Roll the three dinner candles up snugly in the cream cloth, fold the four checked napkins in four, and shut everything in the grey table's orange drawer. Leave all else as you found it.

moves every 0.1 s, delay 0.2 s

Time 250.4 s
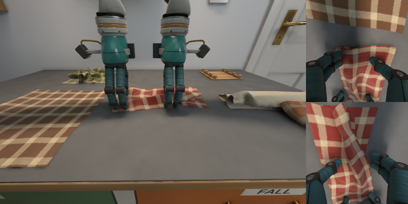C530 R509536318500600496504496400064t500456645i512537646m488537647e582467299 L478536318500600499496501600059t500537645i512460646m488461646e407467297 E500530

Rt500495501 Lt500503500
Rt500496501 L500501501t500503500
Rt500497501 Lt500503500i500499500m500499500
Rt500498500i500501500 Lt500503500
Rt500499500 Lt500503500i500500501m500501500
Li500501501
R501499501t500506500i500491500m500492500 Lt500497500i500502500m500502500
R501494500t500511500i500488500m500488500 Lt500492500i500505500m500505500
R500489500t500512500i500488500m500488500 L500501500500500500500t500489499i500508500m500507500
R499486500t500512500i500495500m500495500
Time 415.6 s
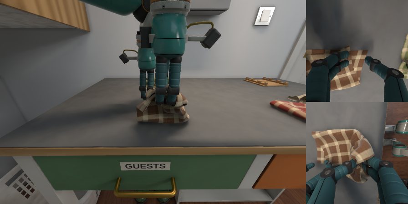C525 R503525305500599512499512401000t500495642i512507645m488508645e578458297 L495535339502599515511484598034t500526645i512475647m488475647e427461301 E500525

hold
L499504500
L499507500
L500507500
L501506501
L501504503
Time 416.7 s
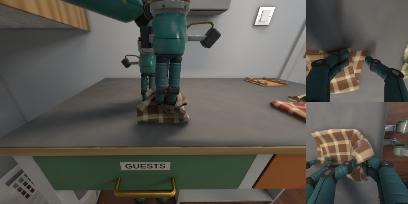C525 R503525305500599512499512401000t500495642i512507645m488508645e578458297 L496538341502599515511484598034t500526645i512475647m488475647e428463301 E500525

L503501510m500501500
L503501510i500499500
L503501509
L502501508
L502501507
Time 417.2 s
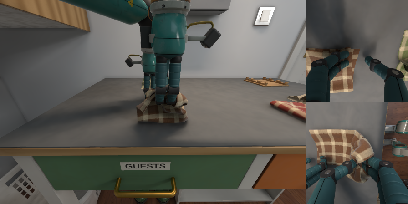C525 R503525305500599512499512401000t500495642i512507645m488508645e578458297 L497538346502599515511484598034t500526645i512475647m488475647e431464302 E500525

L502501506
hold
L500500501
L500496501i500501500
L500490501m500501499
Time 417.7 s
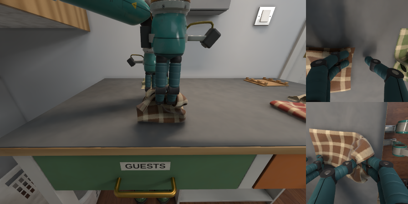C525 R503525305500599512499512401000t500495642i512507645m488508645e578458297 L498538348502599515511484598034t500526645i512474647m488475647e434465302 E500525

L500486501m500500499
L499484502t500504500i500496500m500495500
L496484506499500500500t500505500i500495500
L491484511497499500500
L484485518495499501500
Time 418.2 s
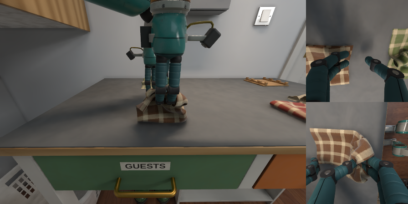C525 R503525305500599512499512401000t500495642i512507645m488508645e578458297 L498532349502599516511484598037t500528645i512473647m488474646e433462302 E500525

L480485523494499501500
L477486525493498501500m500499500
L477487525493498501500
L481490522494499500500
L486492516496499500500
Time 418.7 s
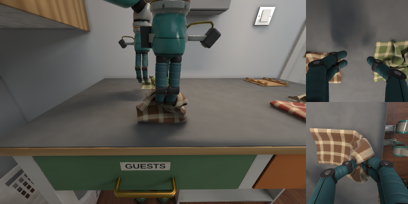C525 R503525305500599512499512401000t500495642i512507645m488508645e578458297 L488524360501600505509495599043t500531645i512470647m488471646e436460302 E500525

L491496508
hold
L499500501
hold
hold
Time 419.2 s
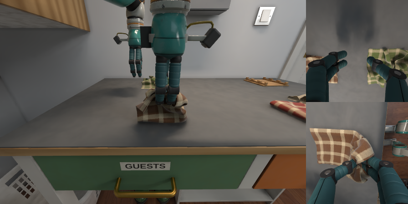C525 R503525305500599512499512401000t500495642i512507645m488508645e578458297 L483521366501600500508500600044t500531645i512470647m488470646e444460302 E500525

R500497504498501500500 L495500502t500503500i500497500m500497500
R501494509496501500500 L490500504
R501493513494501500500 L485501507m500497500
R501493515493502500500 L483501508
R501494516492502500500 L483500508
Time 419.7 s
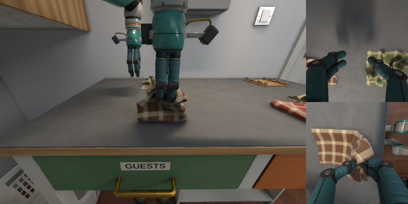C525 R503524306500600509498509400000t500495642i512507645m488508645e578457297 L481521367500600500508500600047t500533645i512468647m488469646e443460302 E500525

R501495516492501501500e497499501 L482500508
R501499516492500501500 L483500508
R501501516493500500500 L484500507
R501503516493500500500 L487499506
R501505516492500500500 L490500504
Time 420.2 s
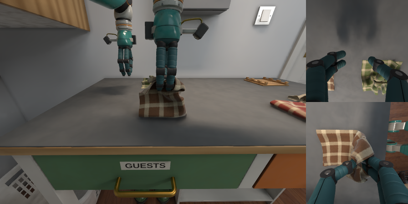C525 R504521316499600493496493400000t500495642i512507645m488507645e577457297 L471521372501600500508500600049t500534645i512468647m488467646e443461302 E500525

R502506516492500500500 L495501502
R502506515493500500500
R501507514494500500500
R501508514494500501500
R501510513494500501500t500517490
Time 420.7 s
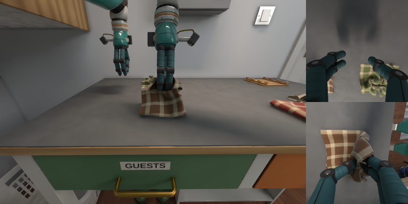C525 R504524324499598479496479402000t500495642i512507645m488507645e571462299 L467521373501600500508500600049t500534645i512468647m488467646e443462302 E500525

R501511513494500500500
R501511511494500500500
R500510510495500500500
R500509509495500500500
R501510508495500500500
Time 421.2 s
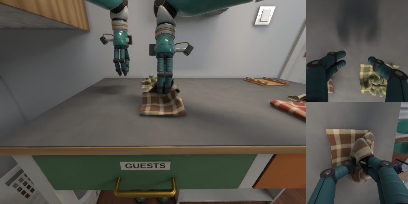C525 R505529330498595467496467406000t500495642i512507645m488507645e564467300 L467521373500600500508500600049t500534645i512468647m488467646e443462302 E500525

R501510507496500500500
R500509507497500500500
R500507506497500500500
R500506504497500500500
hold
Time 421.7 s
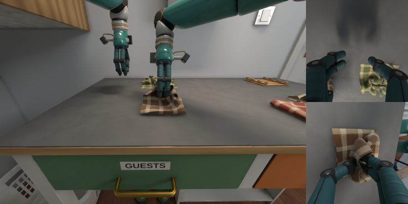C525 R505534334498592460496460409000t500495642i512507645m488507645e555471300 L467521373500600500508500600049t500534645i512468647m488467646e443462302 E500525

hold
hold
hold
hold
R501502504506500500500
R502503506512500499500e519492501
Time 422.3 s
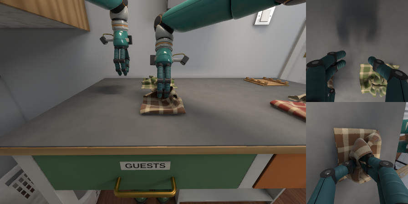C525 R505535335498591458496458409000t500495642i512507645m488507645e552473300 L467521373500600500508500600049t500534645i512468647m488467646e443462302 E500525

R501504503515500499500e526490500
R500504500516500500500e527491500
R500505498515500500500e525493499
R500503499516500499500
R500503501516500499500t500511495i500490496m500490496
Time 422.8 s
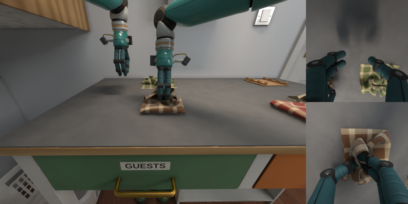C525 R505537337499598480496480402000t500495642i512507645m488507645e562469300 L467521373500600500508500600049t500534645i512468647m488467646e444462302 E500525

R500501504515500500500t500499500i500501500m500500499
R500501504512500500500t500488503i500509502m500509502
R500500503508500500500m500508502
R500499503504500500500t500485503i500513502m500512502
R500499504t500494501i500506501m500505501
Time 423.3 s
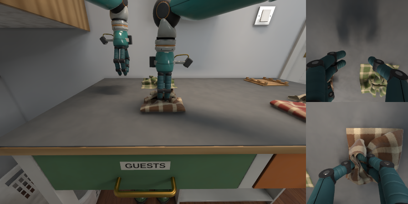C525 R505538338500600505496505400000t500492643i512509645m488510645e570466299 L467521373500600500508500600049t500534645i512468647m488467646e443462302 E500525

R500499504t500493500i500509500m500508500
R500500503t500497500m500503500
R500500503t500493500i500511500m500507500
R500500503t500496500i500504500m500504500
R500500504t500493500i500507500m500507500
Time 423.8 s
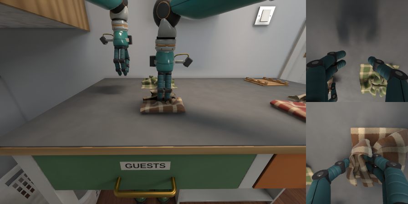C525 R506538340500600509496509400028t500477646i512523646m488522647e571465299 L467521373500600500508500600049t500534645i512468647m488467646e443462302 E500525

R500500504t500496500m500504500
R500500503t500494500i500509500m500507500
R500500503i500506500m500504500
R501500503t500494500i500509500m500507500
R501500503i500508500
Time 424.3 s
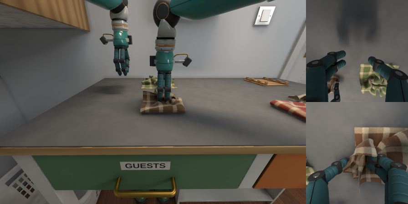C525 R506538342500600509496509400046t500468646i512532646m488530647e570466299 L467521373500600500508500600049t500534645i512468647m488467646e443462302 E500525

R500500502
hold
Ri500501501
hold
Ri500499501
R500500500i500498500
Ri500498500
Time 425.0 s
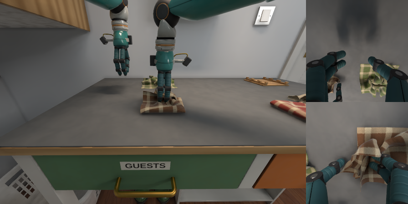C525 R506537343500600509496509400057t500464646i512539647m488535647e569466299 L467521373500600500508500600049t500534645i512468647m488467646e443462302 E500525

R499497500i500497500
R499493499
R498490498
R498489497t500503500i500497500m500497500
R499488497499502500500t500505500i500495500m500495500
R499488497498504500500t500505500i500494500m500495500e499491500
R499487498496507500500t500504500i500494500m500496500e497491500
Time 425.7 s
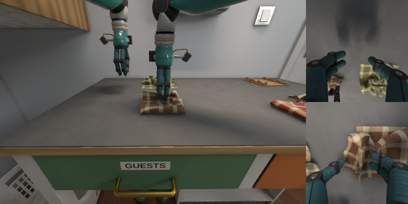C525 R505534342500600509496509400054t500464646i512536647m488535647e569464299 L467521373500600500508500600049t500534645i512468647m488467646e443462302 E500525

R500487497495510501500t500504499i500496499m500496499e497493500
R499490496495512501500t500501500m500498500
R500492496496513500500t500502500i500497500m500497500
R500496495498513500500t500510500i500489500m500489500 L500501500
R499497495500513500500t500505499i500497500m500496499
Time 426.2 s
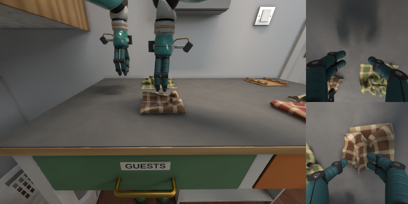C525 R505527341500600502481502402042t500470645i512529646m488529647e568460299 L467521373500600500508499600049t500534645i512468647m488467646e444462302 E500525

R500499494500515500500t500501500i500499500m500498500
R501499493500516500500t500504500i500495500m500495500
R501500492500517500500t500510498i500492498m500492498
R500500491500517500500t500501500i500499500m500498500
R500500491500517500500t500502500i500498500m500498500
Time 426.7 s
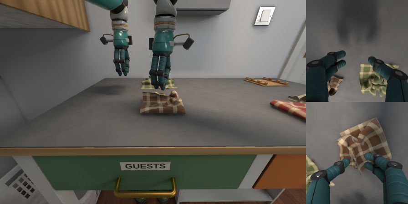C525 R505526337500600500455500411030t500476645i512523647m488523647e570460299 L467521373500600500508500600049t500534645i512467647m488467646e444462302 E500525

R501500492500517500500t500509497i500492498m500492498e504496499
R501500493499515500500t500500501i500500501m500500501e504495499
R501499493499513500500t500505499i500495499m500495499
R500500494500511500500t500495502i500503501m500504501
R500499496500509500500t500497501
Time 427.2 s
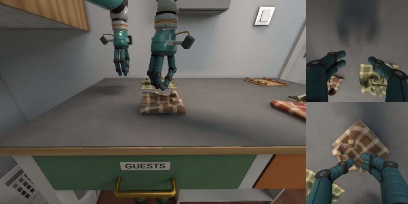C525 R505526333500600500430500429012t500485643i512515645m488514645e572458299 L467521373500600500508500600049t500534645i512468647m488467646e444462302 E500525

R500500498500506500500m500503501
hold
hold
R501504500500494500500t500502500i500498500m500498500
R501509500500489500500t500503499m500498499
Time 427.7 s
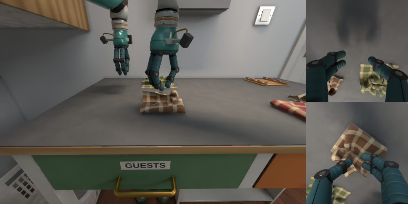C525 R505525331500600500420500439019t500481645i512518646m488518647e573457298 L467520373500600500508500600049t500534645i512468647m488467646e443461302 E500525

R502512500500486500500t500501500m500498500
R502514500500485500500t500503499i500498499m500497499
R501513500500487500500t500499500i500501500m500501500
R500512499500491500500t500503499i500498499m500498499
R500511500501495500500t500499501i500500501m500501501
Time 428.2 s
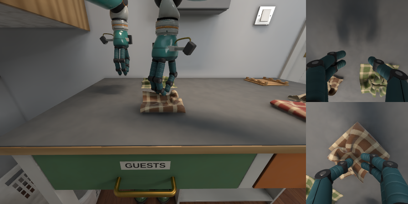C525 R506529331500600500432500427016t500483645i512516646m488516646e573460299 L467521373500600500508500600049t500534645i512468647m488467646e443461302 E500525

R500510500i500500501
R500509501
R500509501
R500507501
R500505501t500497500i500503500m500502500
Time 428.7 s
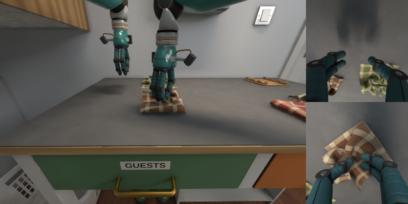C525 R506536331500600501441501419016t500483645i512516647m488516647e573464299 L467521373500600500508500600049t500534645i512468647m488467646e443462302 E500525

R501502502
R502501502499501500500t500496500i500504500m500503500
R502500503t500495500i500504500m500504500
R502500503m500504500
R502500502t500494500i500505500m500505500
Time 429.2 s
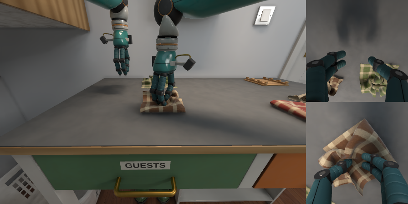C525 R506538332500600500440501420021t500480645i512519647m488518647e573465299 L467521373500600500508500600049t500534645i512468647m488467646e443461302 E500525

R502500502500501500500
R502500503t500493500i500505500m500505500
R502500503t500496500i500504500m500504500
R502500502t500495500i500505500m500506500e500496500
R502500502t500496500i500504500
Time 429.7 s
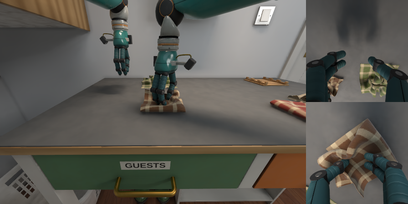C525 R507538333500600500439500420034t500473645i512524647m488524647e573465299 L467521373500600500508500600049t500534645i512468647m488467646e443462302 E500525

R502500503t500494500i500506500m500506500
R502501503t500496500
R502500502t500495500i500506500m500505500
R502500502500501500500m500504500
R502500503t500494501i500505500m500506500
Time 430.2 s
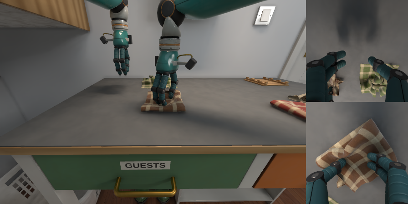C525 R508538335500600500439500420048t500466645i512531647m488532647e573465299 L467521373500600500508500600049t500534645i512468647m488467646e443462302 E500525

R502500503t500496501i500504500m500504500
R502500502t500494500i500506500m500506500
R502500502i500504500m500504500
R502500503t500495500i500506500m500506500
R502500503i500504500
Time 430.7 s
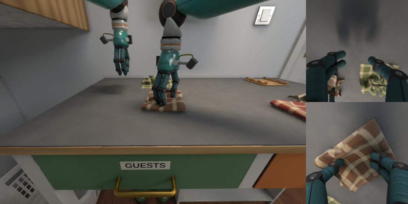C525 R509538336500600500439500421060t500460646i512538647m488538647e574465299 L467521373500600500508500600049t500534645i512468647m488467646e443462302 E500525

R502500502t500495500i500506500m500506500
R502500502m500504500
R502500503t500494500i500506500m500505500
R502500503
R502500502t500494500i500506500m500506500
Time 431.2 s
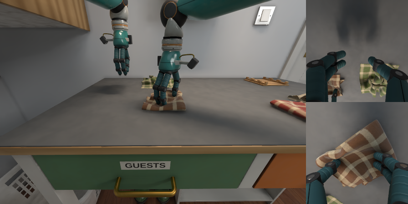C525 R510538337500600500439500421074t500454646i512545647m488545647e574465299 L467521373500600500508500600049t500534645i512468647m488467646e443462302 E500525

R502500502t500496500i500504500m500504500
R502500502t500495500i500506500m500506500
R502500502t500499500i500501500m500502500
R501496502
R500492501
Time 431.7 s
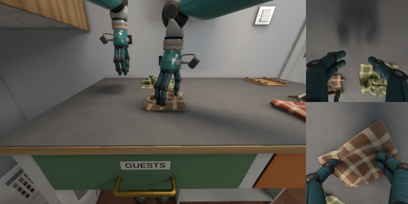C525 R512538339500600500439500421088t500447646i512552647m488552647e574465298 L467521373500600500508500600049t500534645i512468647m488467646e443462302 E500525

R500489500
R499487499t500505500i500497500m500497500
R497486498500497500500t500506500i500496500m500490500
R494487497500493500500i500496500
R490487496500488500500t500502500i500496500m500496500
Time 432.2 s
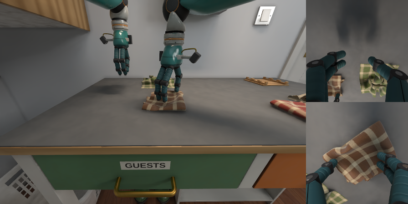C525 R512534339500600500439500421087t500448646i512552647m488552647e575463298 L467521373500600500508500600049t500534645i512468647m488467646e443462302 E500525

R488487494500485500500i500495500m500497500
R489489494500486500500t500501500
R490492495500489500500t500502500i500496500
R494496497500494500500t500503500
R498499499500498500500t500502500i500498500m500498500
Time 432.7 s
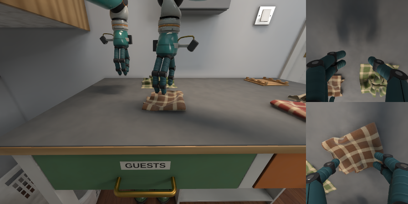C525 R507527336500600500457500410075t500452646i512545647m488544647e572460299 L467521373500600500508500600049t500534645i512468647m488467646e443462302 E500525

Rt500507499i500494499m500494499
Rt500501500i500499500m500499500
Rt500502500i500499500m500500499
R501501499500504500500m500501500e500498500
R502502499500508500500e502497499
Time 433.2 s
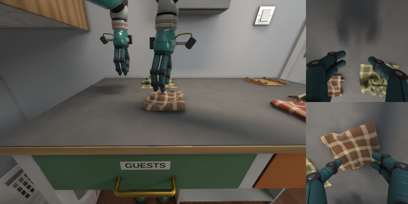C525 R505526336500600500462500408065t500458645i512540646m488540647e571460299 L467521373500600500508500600049t500534645i512468647m488467646e443462302 E500525

R502503498500511500500
R501504498500513500500
R502504498500514500500
R503504498500516500500
R503504497499517501500
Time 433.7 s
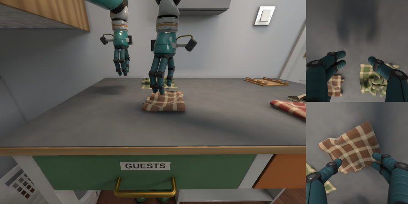C525 R506527335500600500448500415066t500458646i512541647m488541647e572460299 L467521373500600500508500600049t500534645i512468647m488467646e444462302 E500525

R503504497499517501500
R503505497500518500500
R503505497500518500500e502499500
R502505497500517500500e503497499
R502505497500516500500
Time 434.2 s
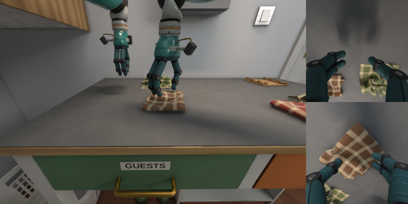C525 R507530333500600500424500435066t500458646i512541647m488541647e574461298 L467521373500600500508500600049t500534645i512468647m488467646e444462302 E500525

R502505497500515500500
R502506498500514500500
R502506498500511500500
R502506497500509500500
R501506498500506500500
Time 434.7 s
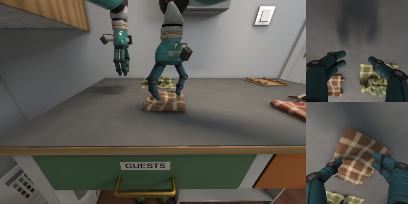C525 R509532332500600500408500461066t500458646i512541647m488541647e575461298 L467521373500600500508500600049t500534645i512468647m488467646e444462302 E500525

R500507498500504500500
R500508498
R500508499
R500508499
R500507499
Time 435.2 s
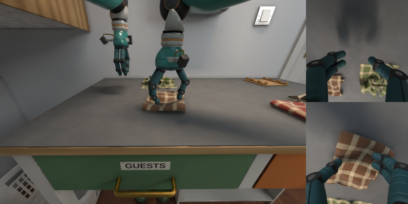C525 R509536331500600500404500471066t500458646i512541647m488541647e576463298 L467521373500600500508500600049t500534645i512468647m488467646e444462302 E500525

R499504497
R498501494500501500500
R498501493
R499501493
R499500493
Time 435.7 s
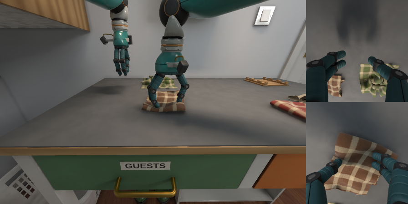C525 R509539329500600500404500471066t500458646i512541647m488541647e576464298 L467521373500600500508500600049t500534645i512468647m488467646e444462302 E500525

R498500493t500501500
R498501493500501500500
R499501493
R499500493
R498500493
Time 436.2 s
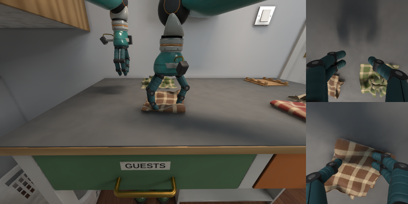C525 R508539326500600500404500472066t500458646i512541647m488541647e577464298 L467521373500600500508500600049t500534645i512468647m488467646e444462302 E500525

R498500493
R498500494e500497500
R499500494499501500500e500496500
R499500494t500501499
R499501496
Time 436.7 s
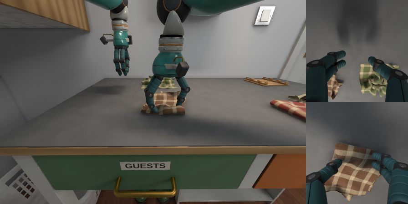C525 R507539322500600500404500472066t500458646i512541647m488541647e577463298 L467521373500600500508500600049t500534645i512467647m488467646e444462302 E500525

R499500499
R500496500
R500492500t500500501
R500489500
R500487500t500503501i500496500m500496500
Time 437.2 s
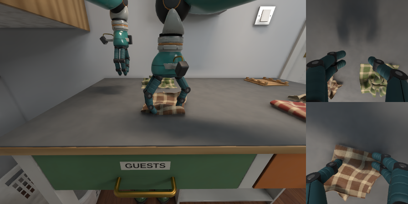C525 R507538320500600500404500473065t500459645i512541647m488541647e577463298 L467521373500600500508500600049t500534645i512468647m488467646e443462302 E500525

R501485502500497500500t500505500
R503484504500493500500t500503500i500497500m500497500
R506483507500489500500t500507499i500495500m500495500
R508481509500486500500t500499500i500499500m500499500
R508481511501484500500
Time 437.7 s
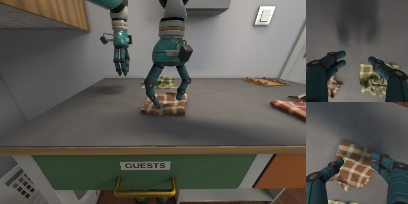C525 R507531321500600500405500468058t500462646i512538647m488537647e578459297 L467521373500600500508500600049t500534645i512467647m488467646e443462302 E500525

R508483510501483500500t500497500
R507486509500486499500i500501500m500501500
R505490507500490499500
R502495504500494500500
hold
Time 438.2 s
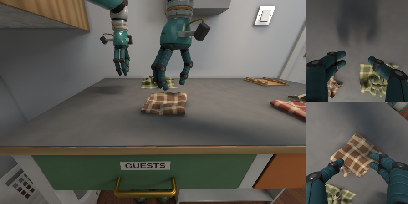C525 R511522326500600500417500445057t500462645i512536647m488536647e581455296 L467521373500600500508500600049t500534645i512467647m488467646e443462302 E500525

hold
hold
R498504506498497501500t500495500i500505500m500506500
R495507512497493503500e492505503
R492510517496491504500
